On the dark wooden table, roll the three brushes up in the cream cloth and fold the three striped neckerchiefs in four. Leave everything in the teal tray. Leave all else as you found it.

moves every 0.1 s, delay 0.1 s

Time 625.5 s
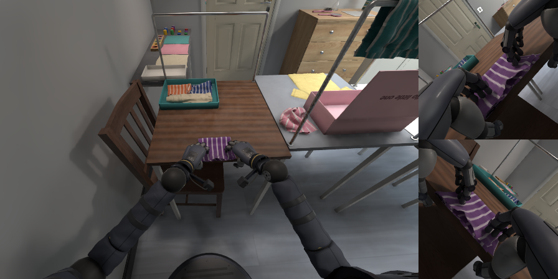C548 R524643350477590537453456577052t515515624i521581625m504581625r487578622l473580609e581632246 L494643348517589543467546417048t515483624i521422625m504420625r487421622l473420609e424631251 E496548

Rt500497500i501500500m500499500r500503500l500503500 Lm500501500r500497500
Ri501500500 Lr500497500
Ri500501500
hold
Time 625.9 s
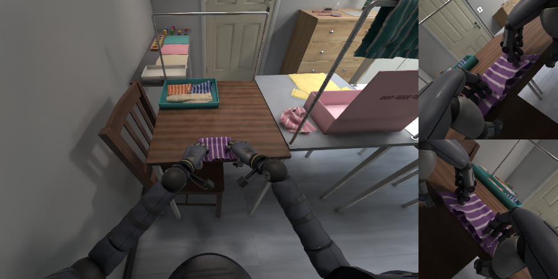C548 R524643351477590538453456577049t515516624i522579625m504580625r487579622l473581609e581632246 L494643349517589543467546417048t515484624i521422625m504421625r487421622l473419609e424631251 E496548

R500501500500500500500t500503500i499496500m500496500r500497500l500497500 Lt500497500i500504500m500504500r500503500l500504500
R499501499502500501500t500504500i500498500m500499500r500495500l500495500 L500500499502500499500t500496500i500502500m500501500r500506500l500506500
R499500497503500502500t500509499i500496500m500498500l500495500 L501500497504500498500t500497500i500503500m500503500r500503500l500502500
R499500496504500503500t500505500i500495500m500495500r500496500l500496500 L501500495505500498500t500496500i500505500m500505500r500504500l500504500
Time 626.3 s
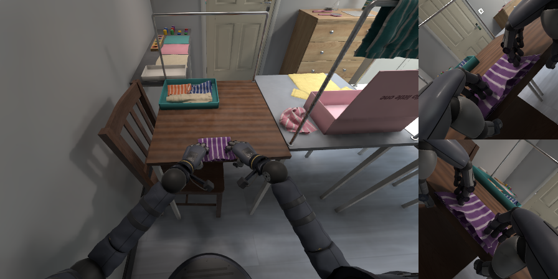C548 R523643350476589539454454576047t515517624i521578625m504580625r487576622l473578609e581632245 L494643348518588544468548418043t515482624i521424625m504423625r487425622l473423609e424631250 E496548

R499500496505500503500t500504500m500491500r500495500l500495500 L501499495505500498500t500496500r500505500l500504500
R499500496505500503500t500503500i500495500m500493500r500495500l500495500 L501500496505500498500t500496500i500505500m500505500
R499500496504500502500t500503500i500495500m500492500r500495500l500495500 L501500497505500498500t500496500i500505500m500505500r500505500l500504500
R499499496502500501500t500503500i500495500m500495500r500495500l500495500 L501499497t500496500i500505500m500505500r500505500l500504500
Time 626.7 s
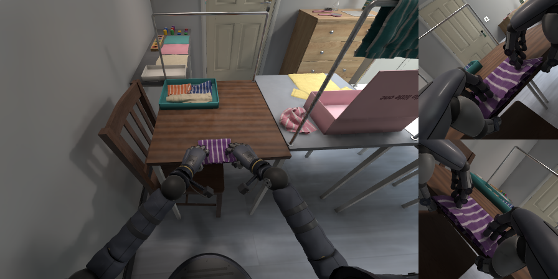C548 R523642349472585545456447572035t515523624i521572625m504573625r487571622l473572609e582632241 L495642347520584551469555422034t515478624i521429625m504428625r487430622l473427609e424632245 E496548

R498498497t500507500i500495500m500491500r500495500l500495500 L501498498t500492500i500505500m500505500r500505500l500504500
R498498498t500504500i500495500m500494500r500495500l500495500 L501498498t500496500i500505500m500505500r500505500l500505500
R498498498t500504500i500495500m500494499r500495500l500495500 L502497497t500495500i500505500m500505500r500505500l500505500
R499498498499500500500t500504500i500495500m500493499r500495500l500495500 L502497498499500500500t500496500i500506500m500505500r500505500l500505500
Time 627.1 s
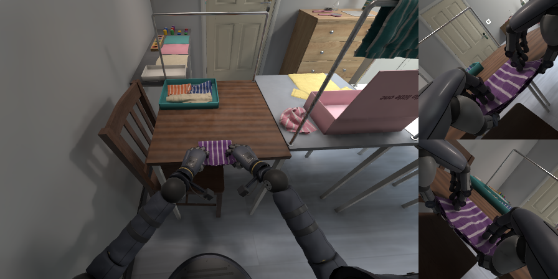C548 R522642347472584546456446572023t515528624i521566625m504567626r487564622l473566609e582632239 L495642346521583552469556423021t515471624i521436626m504435626r487436622l473433609e425633243 E496548

R499498499499500499500i500495500r500495500l500495500 L501498499498500501500t500496500i500506500m500505500r500505500l500505500
R499498500499500499500t500504500i500495500m500495500 L500498500498500501500t500495500m500505500l500505500
R499499500498500499500t500504500i500495500m500495500r500496500l500496500 L500498500498500501500t500495500i500504500m500506500r500503500l500505500
R499499499t500504500i500496500m500495500 L501498500498500501500t500495500
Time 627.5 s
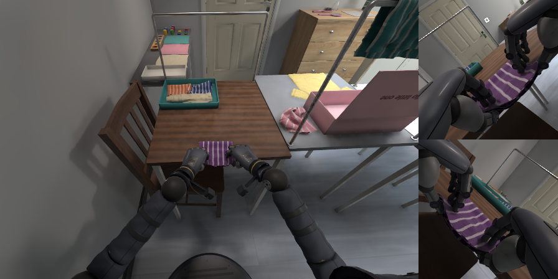C548 R522641347473585545456447573013t516532624i521560626m504561626r487559622l473561609e581632239 L495641345520584550469554422010t515466625i521442626m504441626r487442622l473439609e425633244 E496548

R499499499499500499500t499504500i500494500m500494500r500495500l500495500 L501498500497500501500t500495499i500505499m500502499r500507500l500507500
R499499500498500499500t499505500i500494500m501493499r500495500l500495500 L501499500t501489496i500508497m500504498r500507500l499507500
R499499500t500505500i500493500m501493499r500495500l500495500 L501499500498500501500t501486495i500510497m500505498r500507500l500506500
Rt500506500i500493499m500492499r500494500l500495500
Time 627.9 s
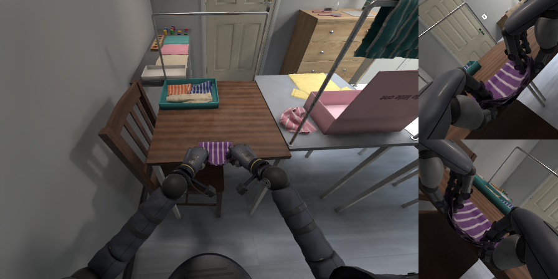C548 R521640347474586543455450574005t515536625i521555626m504556626r487553622l473555609e580632240 L496640345519586547468551420001t516461624i521446625m504444625r487448622l472446610e425632246 E496548

Rt500507499i500492498m500493499r500494500l500495500
R500501500t500509499m500497499l500496500 Ll500501500
Rt500508498i499495498m501496498 Lt501488496
Rt501513496i499493497m501495497
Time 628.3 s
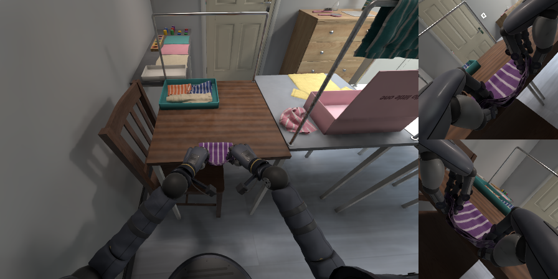C548 R521640347474586543455450574001t515537626i522551626m504553627r487547622l473550609e580632241 L496640345518586547468550420000t516461624i522446626m504445625r487451622l473448610e425632247 E496548

Rt501518494i499490497m500493497 Ll500501500
Rt501519493i499490496
Lt501487495m500504498r500501500
Ri498490496
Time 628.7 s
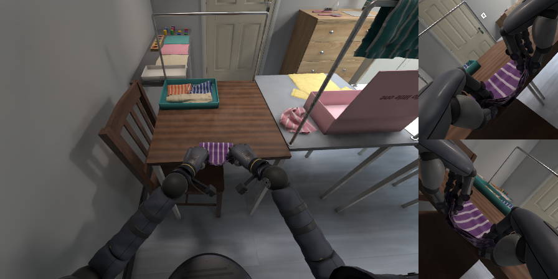C548 R521639347474586543455450574000t515538625i522551626m503552626r487547622l473549609e580632241 L496640345518586547468550420000t516461624i522446626m504445625r487451622l473449610e425632247 E496548

hold
R500499501 L500497501
R500494502 L500492502
R501490503 L500489503e496497510
R501488503 L500488504e496497511
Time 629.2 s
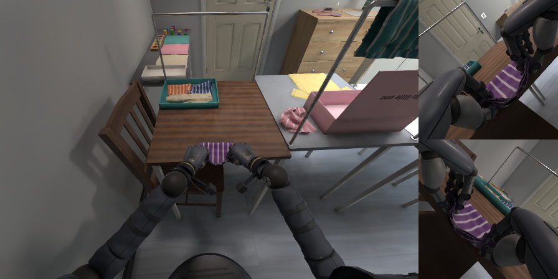C548 R521638347474587543455450574000t515538625i521551626m503551626r487547622l473549609e580632241 L496638345518587547468550420000t516460623i522446626m503445625r487452622l473449610e425632248 E496548

R500483505 L499484505e499497512
R499477508 L499476508
R498473510 L499473509
R498472510 L498472510
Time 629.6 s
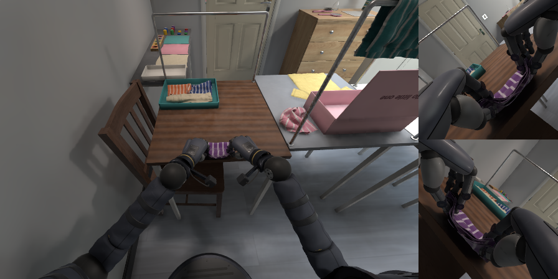C548 R521630350474587543455450574000t515538625i521552626m503551626r487547622l473549609e579632246 L496629348518586547468550420000t516460623i522446626m504446625r487452622l473449610e425630253 E496548

R497474513 L497474514
R496478519501500500500 L496478520501500499500
R495481524501500501500 L495481524
R495481525501500501500 L494481525501500499500
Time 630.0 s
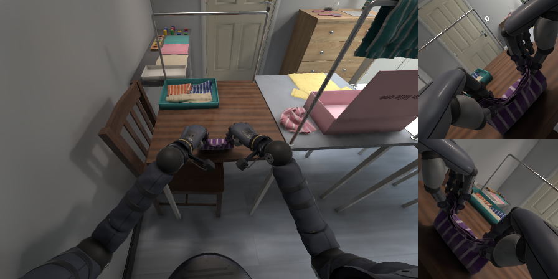C548 R519619357474586544455449574000t515538625i521552626m503551626r487547622l473549609e577631257 L494619355519586547468551420000t516460623i522446626m504446625r487452622l473449610e425627262 E496548

R495481525502500501500e490493527 L494480524
R495480524e489492526 L495481524502500500500
R494485527502500501500e489491526 L494485528503500499500
R493492533502500501500 L492492533503500499500
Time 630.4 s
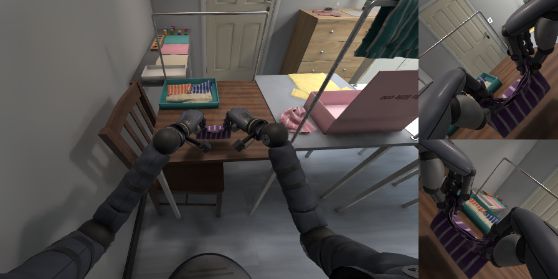C548 R517611368473585545456447573000t515538625i521552626m503551626r487547622l473549609e574628269 L492611366519585549469553421000t516460623i522446626m504446625r487452622l473449610e425622272 E496548

R491497537502500501500 L490497536502500499500
R490498537503500501500 L490498537502500499500
R490498536503500502500e499484525 L490498537503500499500
R491498537503500502500e501482526 L490498537503500499500
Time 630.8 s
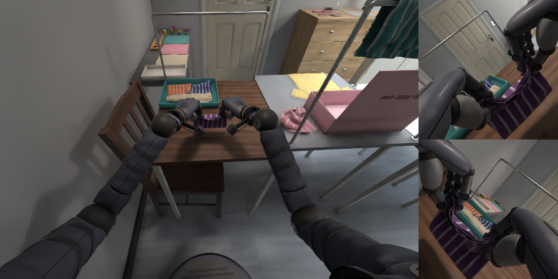C548 R513610383471583548457444571000t515538625i521552626m503551626r487547622l473549609e569623280 L488609382521583551469555423000t516459623i522446626m504446625r487452622l473449610e425617280 E496548

R492498537503500501500e495482525 L490498537503500499500
R490498537503500502500e496480526 L490498537503500499500
R490498537e497478526 L490497536503500499500
R491498537502501501500e495476526 L490497536503500499500
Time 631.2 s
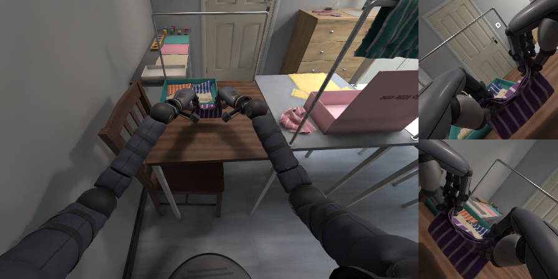C548 R509608400469581550458441569000t515538625i521552626m503551626r487547622l473549609e568615292 L484608398522581555470559425000t516459623i522446626m504446625r487452622l473449610e426610288 E496548

R491497537503500502500e495473526 L491498537503500499500
R491498537503500502500e492471525 L491498537503500499500
R491499537503500502500 L491498536503500499500
R490498536503500501500 L490498536503500499500
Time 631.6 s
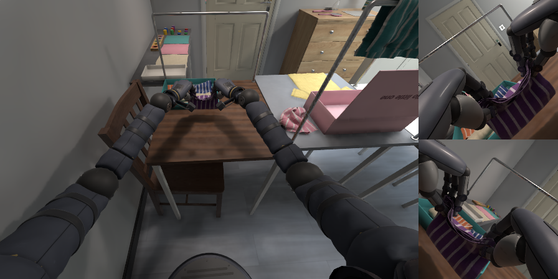C548 R505607416467578553459438567000t515538625i521552626m503551626r487547622l473549609e566603303 L480607414524578558471562428000t516459623i522446626m504446625r487452622l473449610e427600296 E496548

R493498527 L492498527
R497499512 L495498513501499500500
R500500502
R501499499501501501500
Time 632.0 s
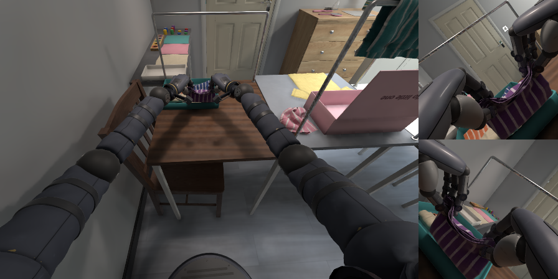C548 R503607425467577554459436566000t515538625i521552626m503551626r487547622l473549609e559592310 L477607423524577559471564429000t516459623i522446626m504446625r487452622l473449610e431589303 E496548

hold
R500501500500500500500
hold
hold
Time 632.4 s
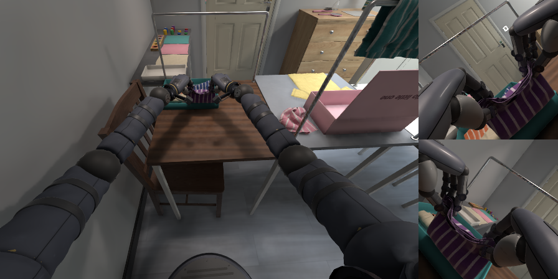C548 R503607425467577555460436565000t515538625i521552626m503551626r487547622l473549609e559593310 L477607423524577560471564429000t516459623i522446626m504446625r487452622l473449610e431589303 E496548

hold
hold
hold
L500500499
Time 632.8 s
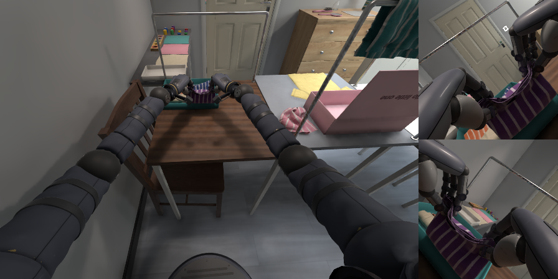C548 R503607425467577555460436565000t515538625i521552626m503551626r487547622l473549609e559593310 L477607423524577560471564429000t516459623i522446626m504446625r487452622l473449610e431589303 E496548

hold
hold
hold
hold
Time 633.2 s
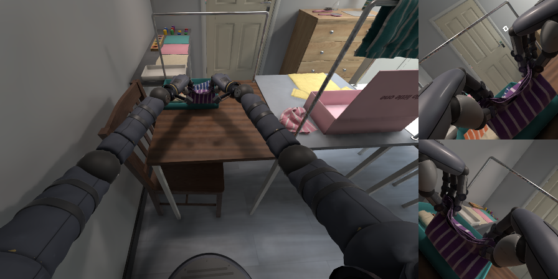C548 R503607425467577555460436565000t515538625i521552626m503551626r487547622l473549609e559593310 L477607423524577560471564429000t516459623i522446626m504446625r487452622l473449610e431589303 E496548

hold
R499498500 L500498499
R498490499501500501500 L498490499501500499500
R496482499 L496483499
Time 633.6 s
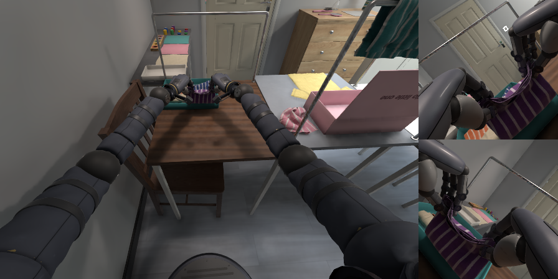C548 R502606425467576555460436565000t515538625i521552626m503551626r487547622l473549609e559593310 L477606423524577560471564429000t516459623i522446626m504446625r487452622l473449610e431589303 E496548

R498486499 L497486500501500500500
R499494500501500500500 L499494500501500500500
hold
hold
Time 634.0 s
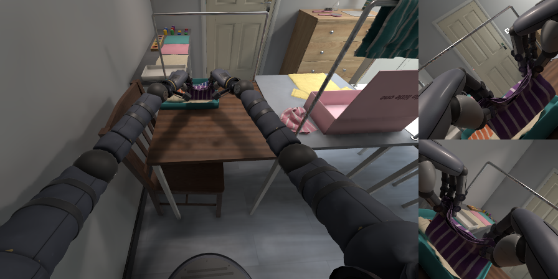C548 R502602425466575556461434564000t515538625i521552626m503551626r487547622l473549609e559592311 L476602423524576561472566430000t516459623i522446626m504446625r487452622l473449610e429589303 E496548

hold
hold
hold
hold
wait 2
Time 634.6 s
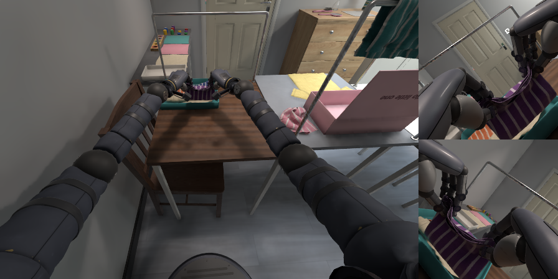C548 R502602425466575556461434564000t515538625i521552626m503551626r487547622l473549609e559592311 L476602423524576561472566430000t516459623i522446626m504446625r487452622l473449610e429589303 E496548

Le504503499
Le510508498
Le514510497
Le515510497
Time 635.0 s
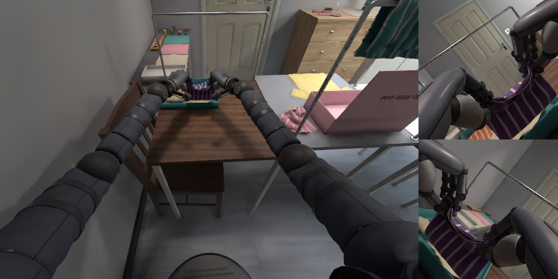C548 R502602425466575556461434564000t515538625i521552626m503551626r487547622l473549609e559592311 L476602423524575561472566430000t516459623i522446626m504446625r487452622l473449610e431590303 E496548

Le515509497
Le516508497
Le516506498
hold
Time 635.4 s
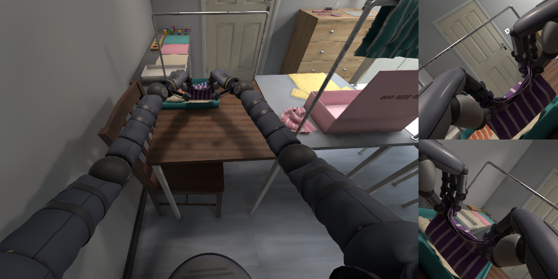C548 R502602425466575556461434564000t515538625i521552626m503551626r487547622l473549609e559592311 L476602423524575561472566430000t516459623i522446626m504446625r487452622l473449610e438594302 E496548

hold
hold
B501500500
B507500500
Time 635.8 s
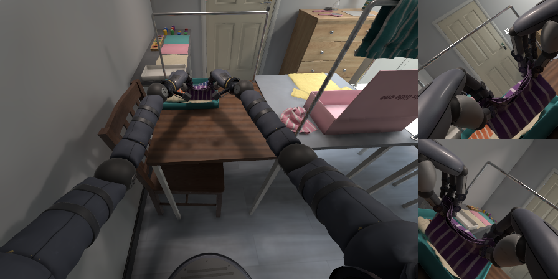C548 R502602425466575556461434564000t515538625i521552626m503551626r487547622l473549609e559592311 L476602423524576561472566430000t516459623i522446626m504446625r487452622l473449610e440595301 E496548

L500500500 B517500500
B530500500
B541500500
B551500500
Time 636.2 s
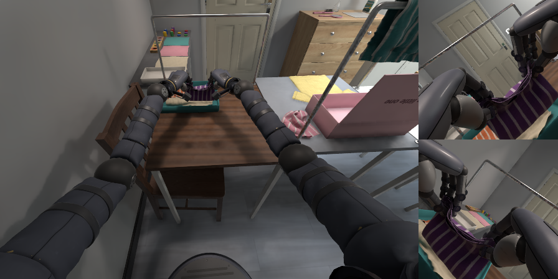C548 R502601425466575557461434564000t515538625i521552626m503551626r487547622l473549609e559592310 L476601423524575561472566430000t516459623i522446626m504446625r487452622l473449610e440595300 E496548

B557500501
B560500501
B560500500
B559500500
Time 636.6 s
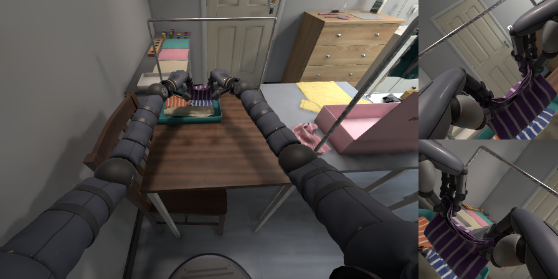C548 R502602425466575556461434564000t515538625i521552626m503551626r487547622l473549609e559592307 L476602423524575561472566430000t516459623i522446626m504446625r487452622l473449610e440595298 E496548

B554500500
B546500500
B536500500
B525500500
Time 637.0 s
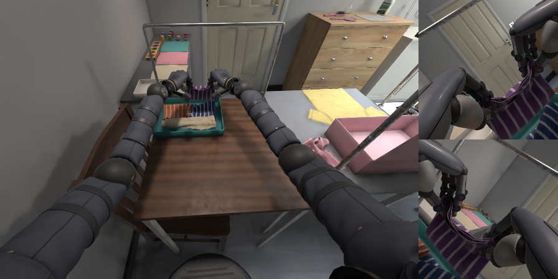C549 R502602425466576556461435565000t515538625i521552626m503551626r487547622l473549609e559592308 L476602423524576561472565430000t516459623i522446626m504446625r487452622l473449610e440595298 E496548

B512500500
hold
hold
hold
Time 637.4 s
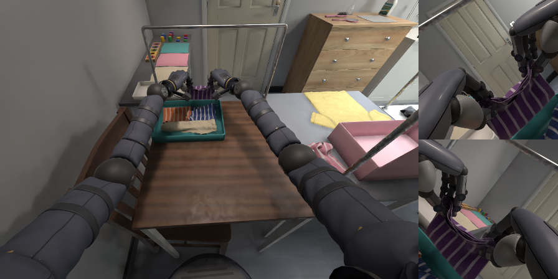C548 R502602425466575556461434564000t515538625i521552626m503551626r487547622l473549609e559592311 L476602423524576561472565430000t516459623i522446626m504446625r487452622l473449610e440595301 E496548

hold
hold
hold
hold
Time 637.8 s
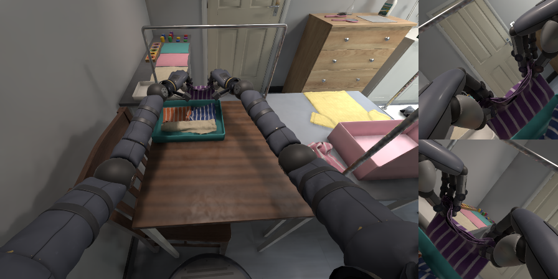C549 R502602425466575556461434564000t515538625i521552626m503551626r487547622l473549609e559592310 L476602423524576561472565430000t516459623i522446626m504446625r487452622l473449610e440595301 E496548

hold
hold
R500508503501499501500 L500508502501499499500
R500516505502498502500 L500516503503498499500
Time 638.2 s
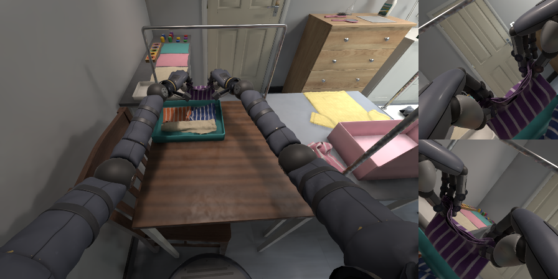C548 R502602425466575556461434564000t515538625i521552626m503551626r487547622l473549609e559592311 L476602423524575561472566430000t516459623i522446626m504446625r487452622l473449610e440595301 E496548

R501519506503498502500 L501521503503498499500
R501518505503498502500 L501519502503498499500
R500515501 L500515499
R500512497 L500511496
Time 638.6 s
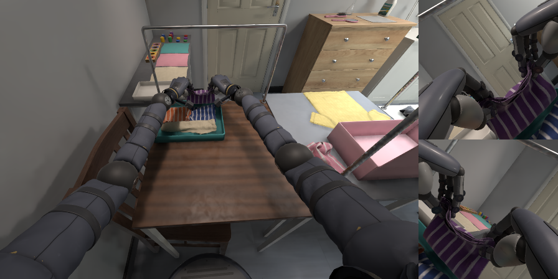C548 R502610427462572558461431561000t514538625i521552626m503551626r487547622l473549609e556591311 L477610424524572565475569432000t516459623i522446626m504446625r487452622l473449610e441597300 E496548

R500509495 L500509495
R500509493 L500510494
R501509490499500499500 L500509491
R501509487 L501508487499500500500
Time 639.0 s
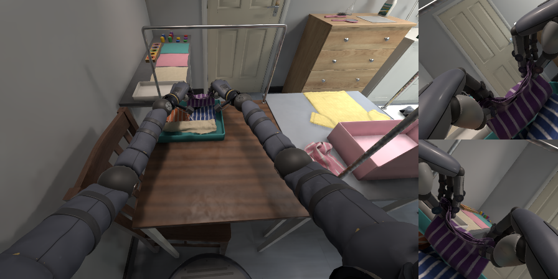C548 R502614425462572558461431561000t514538625i521552626m503551626r487547622l473549609e556595309 L476614422524572565475569432000t516459623i522446626m504446625r487452622l473449610e441600298 E496548

R500508485498500499500 L501508485498500501500
R500508485498500499500 L501508485497500501500
R500507487498500498500 L500508487497500501500
R500508490497500498500 L500508490497500501500
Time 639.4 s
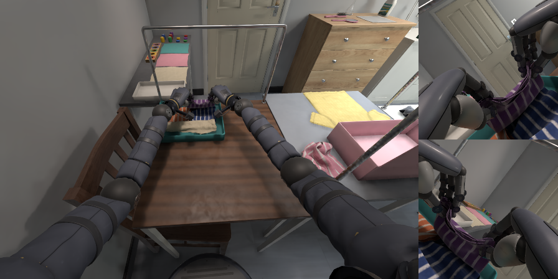C548 R502618419464574556460433562000t514538625i521552626m503551626r487547622l473549609e562600306 L477618416523575563475567430000t516459623i522446626m504446625r487452622l473449610e441607293 E496548

R500508491497500499500 L501508491497500501500
R501508491497499499500 L501508491497500501500
R501507491497499498500 L500507491497500501500
R500507492498500498500 L500507492497500501500
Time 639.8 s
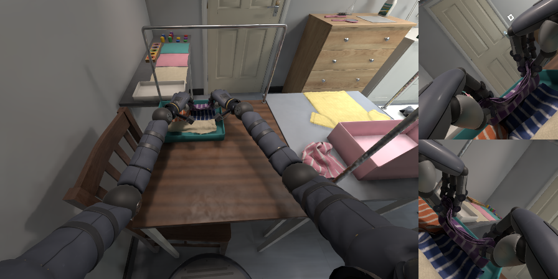C548 R502621415465577553458437565000t514538625i521552626m503551626r487547622l473549609e563604303 L477622412522578559474563427000t516459623i522446626m504446625r487452622l473449610e442610290 E496548

R499505494 L500504495
hold
hold
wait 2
R500503498497500498500 L500504498498500501500
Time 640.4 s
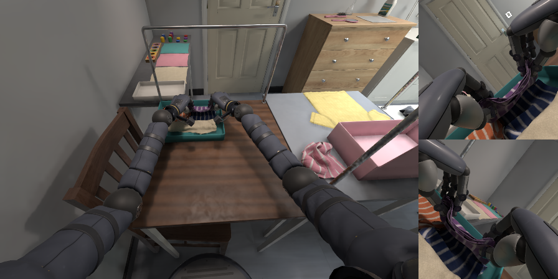C548 R502623413466579552457438566000t514538625i521552626m503551626r487547622l473549609e563606301 L477623410521579558473562426000t516459623i522446626m504446625r487452622l473449610e442612288 E496548

R500508496495500497500 L500508495496500502500
R500509495495500497500 L501509494495500502500e496500500
R500509495496500497500 L501509495494500502500e494499501
R500508496496500497500 L500507497495500502500e495498502
